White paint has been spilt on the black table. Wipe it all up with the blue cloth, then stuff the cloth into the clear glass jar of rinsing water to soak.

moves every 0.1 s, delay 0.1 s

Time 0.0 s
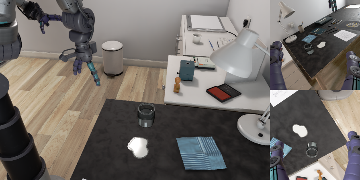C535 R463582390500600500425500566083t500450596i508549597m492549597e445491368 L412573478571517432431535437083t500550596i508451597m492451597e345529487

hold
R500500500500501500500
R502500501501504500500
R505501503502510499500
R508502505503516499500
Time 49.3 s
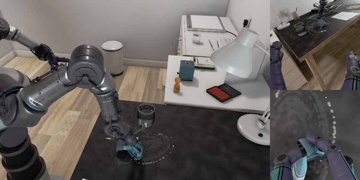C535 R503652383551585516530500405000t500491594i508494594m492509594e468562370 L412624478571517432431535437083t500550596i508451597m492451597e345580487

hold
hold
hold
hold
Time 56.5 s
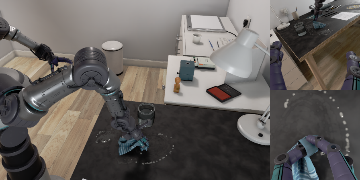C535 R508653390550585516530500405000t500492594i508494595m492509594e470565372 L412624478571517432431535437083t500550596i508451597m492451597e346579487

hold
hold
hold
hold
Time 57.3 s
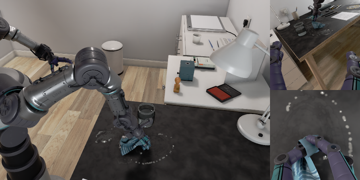C535 R511654394550585516530500405000t500492594i508494595m492509594e471566375 L412624478571517432431535437083t500550596i508451597m492451597e346579487

R518504519501500499500
R518503519
R518503519
R518503519
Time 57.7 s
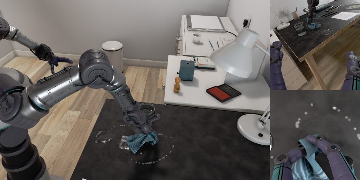C535 R519655402551584517530501405000t500492594i508494595m492509594e472571383 L412624478571517432431535437083t500550596i508451597m492451597e346579487

R518502519
R518502518
R520502515
R522502512
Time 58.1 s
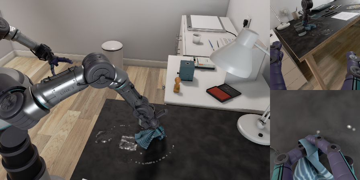C535 R527656409551584517530501405000t500492594i508494595m492509594e472577391 L412624478571517432431535437083t500550596i508451597m492451597e346579487

R523501507
R524500501
R524500493
R522499487
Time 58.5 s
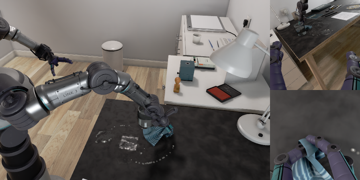C535 R537657410551585517530501405000t500492594i508494595m492509594e473586392 L412624478571517432431535437083t500550596i508451597m492451597e346579487

R516499481
R510499477
R506500475
R504500475
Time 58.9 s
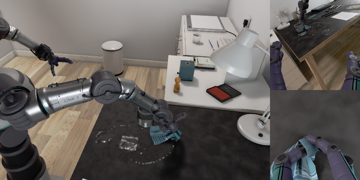C535 R543657401551584517530501405000t500492594i508494595m492509594e476588385 L412624478571517432431535437083t500550596i508451597m492451597e346579487

R501499474
R498499474
R493500475
R489500477
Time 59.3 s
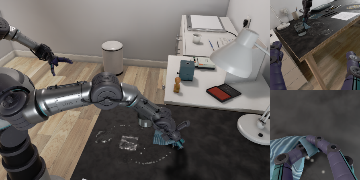C535 R542657390551584517530501405000t500492594i508494595m492509594e478585376 L412624478571517432431535437083t500550596i508451597m492451597e346579487

R486499478
R485500478
R484500479
R483500480
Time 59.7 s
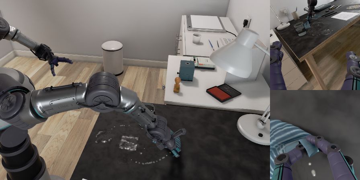C535 R536657381551584517530501405000t500492594i508494595m492509594e477579366 L412624478571517432431535437083t500550596i508451597m492451597e346579487

R481499482
R479499485
R478500487
R477500488
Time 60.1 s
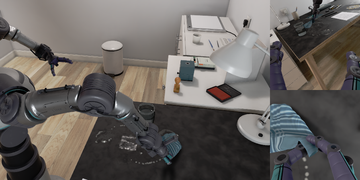C535 R527657374551584517530501405000t500492594i508494595m492509594e474575357 L412624478571517432431535437083t500550596i508451597m492451597e346579487

R476500489
R476500490
R476500492
R475499494
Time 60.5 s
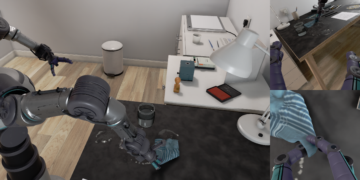C535 R517657370551584517530501405000t500492594i508494595m492509594e471572350 L412624478571517432431535437083t500550596i508451597m492451597e346579487

R474499496e493492493
R474500498
R474500500
R474499502
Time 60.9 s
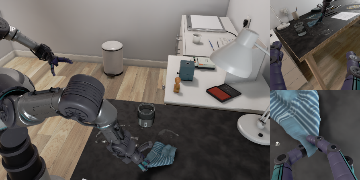C535 R506657369551584517530501405000t500492594i508494595m492509594e469569347 L412624478571517432431535437083t500550596i508451597m492451597e345580487

R475499503
R475500504499500501500
R475500506498500506500e501491515
R475499508497500511500
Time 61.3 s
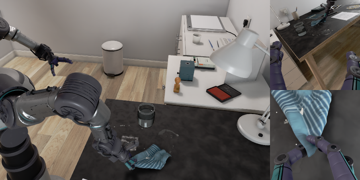C535 R495657371548586516530501405000t500492594i508494595m492509594e468567348 L412624478571517432431535437083t500550596i508451597m492451597e345580487

R476499509496500512500
R477499509496500512500
R477499510496500513500
R478499510496500512500
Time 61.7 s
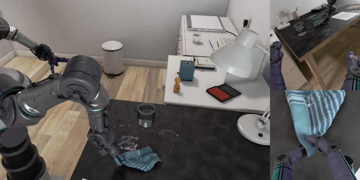C535 R484656375531594510530500405000t500492594i508494595m492509594e468561359 L412624478571517432431535437083t500550596i508451597m492451597e345580487

R482499508497500510500
R486499506498500507500
R492499503499500504500
Ri500490494
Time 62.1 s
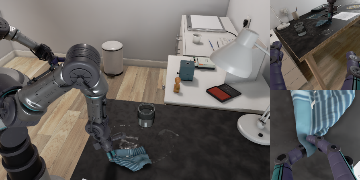C535 R478656378521598507530500405000t500492593i508494595m492509594e467559366 L412624478571517432431535437083t500550596i508451597m492451597e345579487

hold
hold
hold
hold
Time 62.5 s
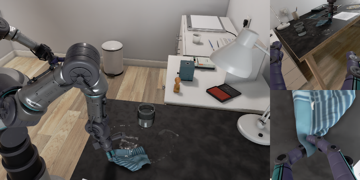C535 R478656378521598507530500405000t500492594i508494595m492509594e467559366 L412624478571517432431535437083t500550596i508451597m492451597e345579487

hold
hold
R496500503499498502500
R491500507498497505500
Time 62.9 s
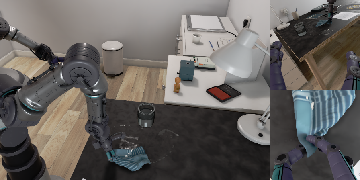C535 R478656378520598507531500405000t500492594i508494595m492509594e467559367 L412624478571517432431535437083t500550596i508451597m492451597e345580487

R486500510497496507500
R483501512496495509500
R482501513496494510500
R482500514496494510500
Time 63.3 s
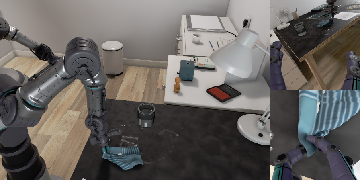C535 R471657383507600502538499407000t500492593i508494595m492509594e465558378 L412624478571517432431535437083t500550596i508451597m492451597e345579487

R483500515497495508500
R484501517498496506500
R486501518499497503500
R488501519
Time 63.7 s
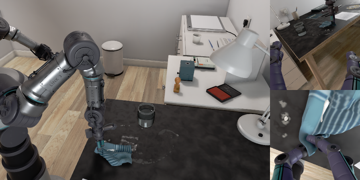C535 R463657391498600499544500410000t500492593i508494595m492509594e462558388 L412624478571517432431535437083t500550596i508451597m492451597e345579487

R489501520501500499500
R491501521502500498500
R493500521502500497500
R495500522502500495500
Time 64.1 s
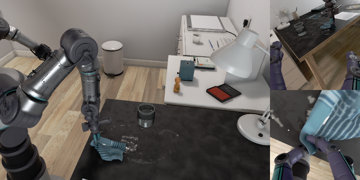C535 R460657399501600501544500410000t500492593i508494595m492509594e458559394 L412624478571517432431535437083t500550596i508451597m492451597e345579487

R498500523504500491500
R500500522506500489500
R501500522507500488500
R502500522506500487500
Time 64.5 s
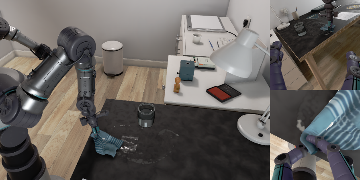C535 R460657409516598508544500410000t500492593i508494595m492509594e457560398 L412624478571517432431535437083t500550596i508451597m492451597e345579487

R504500522506500487500
R506500522506500487500
R507499521505500489500
R509499520504500491500e490504513
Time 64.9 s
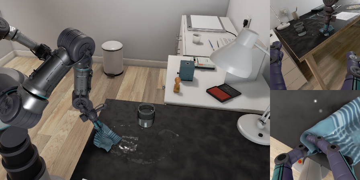C535 R462657418533593516544500410000t500492593i508494595m492509594e454563404 L412624478571517432431535437083t500550596i508451597m492451597e345579487

R510499519504500493500e490504512
R512499519504500493500e493504510
R513498518504500493500
R514498517503500493500
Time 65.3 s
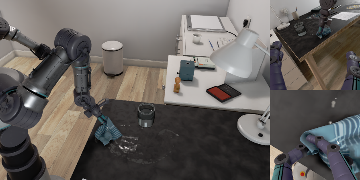C535 R467657426543588521544500410000t500492593i508494595m492509594e451564408 L412624478571517432431535437083t500550596i508451597m492451597e346579487

R516497516502500494500
R517495514502500496500
R519493511
R520491508
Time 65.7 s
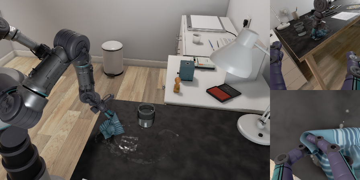C535 R475655432548585523544500410000t500492593i508494595m492509594e450565409 L412624478571517432431535437083t500550596i508451597m492451597e346579487

R518488504
R515485500
R512481495
R508478492
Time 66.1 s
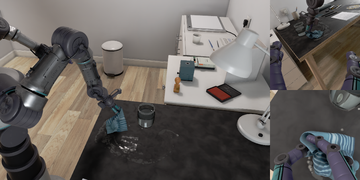C535 R482649433548585523544500410000t500492593i508494595m492509594e449561407 L412624478571517432431535437083t500550596i508451597m492451597e346579487

R506477490
R505477489
R505477489
R504476490
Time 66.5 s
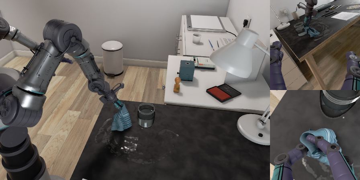C535 R484639428548585523544500410000t500492593i508494595m492509594e445553401 L412624478571517432431535437083t500550596i508451597m492451597e346579487

R503475492
R502474492
R502473493
R502473493
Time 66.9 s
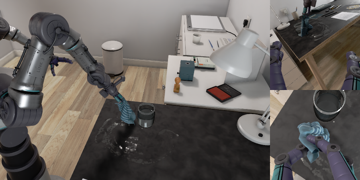C535 R485628425548585523544500410000t500492593i508494595m492509594e437547398 L412624478571517432431535437083t500550596i508451597m492451597e346579487

R502473493
R501474494
R501479495
R501485496
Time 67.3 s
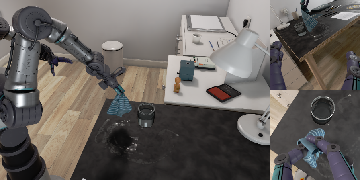C535 R486618423548585523544500410000t500492593i508494595m492509594e428543396 L412624478571517432431535437083t500550596i508451597m492451597e346579487

R501492498
hold
R500499500
hold
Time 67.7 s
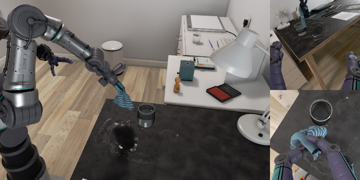C535 R486615422548585523544500410000t500492593i508494595m492509594e426543396 L412624478571517432431535437083t500550596i508451597m492451597e346579487

hold
hold
hold
hold
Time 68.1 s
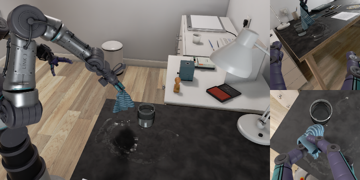C535 R486615422548585523544500410000t500492593i508494595m492509594e426543396 L412624478571517432431535437083t500550596i508451597m492451597e346579487

hold
hold
hold
hold
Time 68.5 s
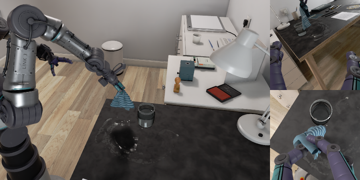C535 R486615422548585523544500410000t500492593i508494595m492509594e426543396 L412624478571517432431535437083t500550596i508451597m492451597e346579487

hold
hold
hold
hold
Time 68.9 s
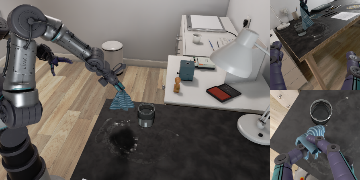C535 R486615422548585523544500410000t500492593i508494595m492509594e426543396 L412624478571517432431535437083t500550596i508451597m492451597e346579487

hold
hold
hold
hold
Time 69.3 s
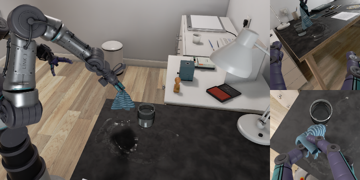C535 R486615422548585523544500410000t500492593i508494595m492509594e426543396 L412624478571517432431535437083t500550596i508451597m492451597e346579487

hold
hold
hold
hold
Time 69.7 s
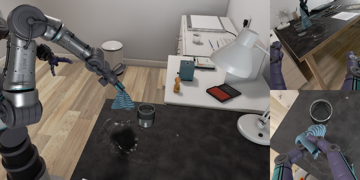C535 R486615422548585523544500410000t500492593i508494595m492509594e426543396 L412624478571517432431535437083t500550596i508451597m492451597e346579487

hold
hold
hold
hold
